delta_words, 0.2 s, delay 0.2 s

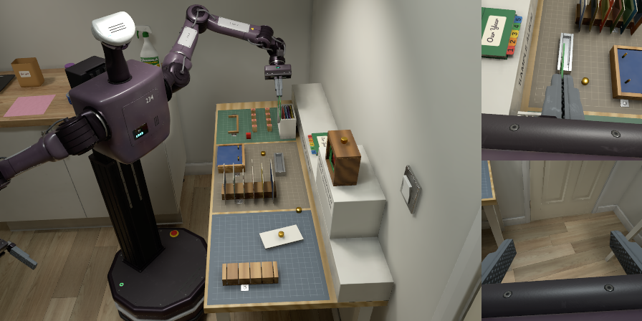R -587 799 597, 81 46 -36, -28 -25 -93, 110. L 120 838 1521, 2 67 -75, -100 1 -2, 1. Base. Camera 1879, -3 61 79, 100 5 0

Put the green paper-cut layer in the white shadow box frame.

R right 0 L right 15 down 14 away 75 tipaway 0 close 1 B500500500
